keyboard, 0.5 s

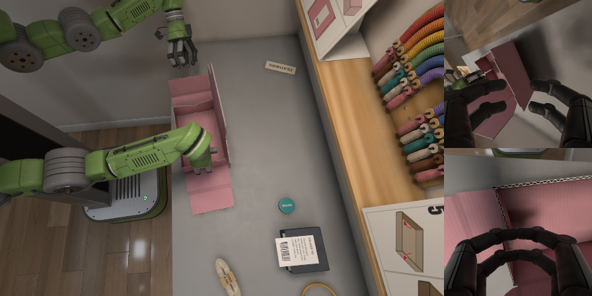R -83 740 234, 0 99 13, -11 -13 99, 0, tips 18 -6 128, 18 4 129, -18 5 130, -18 -5 129. L -148 663 564, 16 71 -69, 29 63 72, 31, tips 19 24 131, 18 -24 130, -18 -24 131, -18 24 131. Base. Camera 799, -2 94 35, 100 2 0

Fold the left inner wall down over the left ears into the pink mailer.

L> a7 f63 s4 k1 q16 j16
